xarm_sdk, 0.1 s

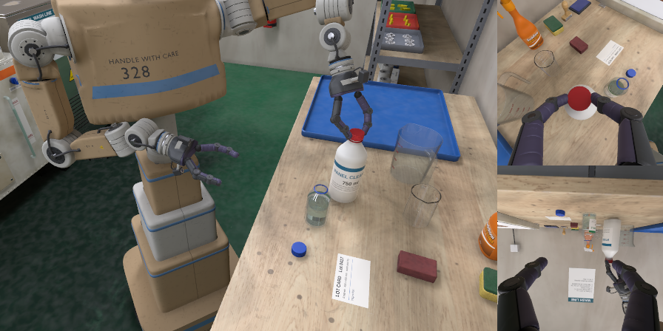R 378 64 145, 71 67 -21, -69 73 0, 102, tips 0 -60 146, 0 59 146. L 484 379 218, 58 -3 -82, -6 -100 -1, 29, tips 0 23 145, 0 -23 146. Camera 1027 -214 690, -70 37 -61, 46 89 1
right.set_servo_cartesian([377.7, 63.7, 144.6, -179.0, 78.0, -135.6])
right.set_gripper_position(690)
right.move_thumb(0.0, -59.8, 145.9)
right.move_index(0.0, 59.1, 146.4)
left.set_servo_cartesian([483.7, 378.6, 218.2, -179.5, -35.2, -3.5])
left.set_gripper_position(198)
left.move_thumb(0.0, 22.5, 145.3)
left.move_index(0.0, -23.4, 146.1)

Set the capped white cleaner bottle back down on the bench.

right.set_servo_cartesian([377.9, 63.8, 144.7, -179.2, 78.1, -135.8])
right.set_gripper_position(692)
right.move_thumb(0.0, -60.5, 146.2)
right.move_index(0.0, 58.9, 146.4)
left.set_servo_cartesian([484.1, 378.0, 220.4, -179.5, -35.2, -3.5])
left.set_gripper_position(99)
left.move_thumb(0.0, -10.3, 128.4)
left.move_index(0.0, 23.9, 117.4)
